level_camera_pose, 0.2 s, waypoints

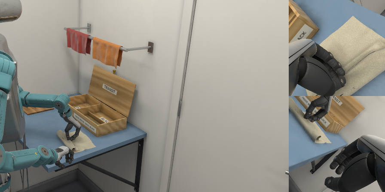R -293 839 1223, 19 91 36, 43 -41 81, 17, tips 15 31 124, 21 63 125, 4 63 125. L -331 850 1474, -26 95 -19, -77 -32 -55, 0, tips 16 -41 121, 21 -54 123, 5 -55 122. Base. Camera 1675, 3 36 93, 100 -9 0
R427710556519591536543459581017t500500500i500500500m500500500 L417713618474595481423468445000t500500500i500500500m500500500 B500500500

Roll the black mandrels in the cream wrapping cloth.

R427710556519591536543459581018t500499500i500501500 L417714618474595481423468444005t500508503i500497502m499497503
